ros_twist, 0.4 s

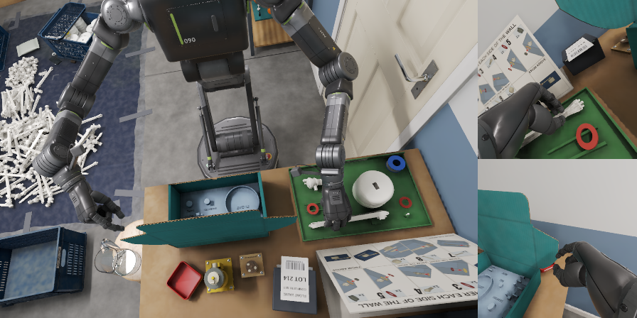R 570 -281 1065, 16 60 -79, 98 3 21, 0, tips 19 56 118, 21 91 125, 5 36 73, -9 33 67, -20 34 62. L 629 307 887, 26 0 -96, -96 0 -26, 6, tips 15 -34 124, 21 -54 126, 4 -57 125, -13 -51 121, -27 -53 109. Base. Camera 790 110 1776, -43 -6 -90, 10 99 -11

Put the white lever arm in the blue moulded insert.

right_twist: {linear: {x: 0.000, y: 0.000, z: 0.000}, angular: {x: 0.00, y: 0.00, z: 0.00}}
right_gripper: {position: 0.000}
right_thumb: {thumb_x: 0.000, thumb_y: 0.000, thumb_z: 0.000}
right_index: {index_x: 0.000, index_y: 0.000, index_z: 0.000}
right_middle: {middle_x: 0.000, middle_y: 0.000, middle_z: 0.000}
right_ring: {ring_x: 0.000, ring_y: 0.000, ring_z: 0.000}
right_little: {little_x: 0.000, little_y: 0.000, little_z: 0.000}
left_twist: {linear: {x: 0.001, y: 0.000, z: -0.001}, angular: {x: 0.00, y: 0.00, z: 0.00}}
left_gripper: {position: 0.033}
left_thumb: {thumb_x: 0.000, thumb_y: 0.026, thumb_z: 0.000}
left_index: {index_x: -0.001, index_y: -0.048, index_z: -0.004}
left_middle: {middle_x: 0.000, middle_y: -0.027, middle_z: -0.002}
left_ring: {ring_x: 0.000, ring_y: -0.040, ring_z: -0.001}
left_little: {little_x: 0.000, little_y: -0.031, little_z: 0.000}
cmd_vel: {linear: {x: 0.000, y: 0.000}, angular: {z: 0.000}}
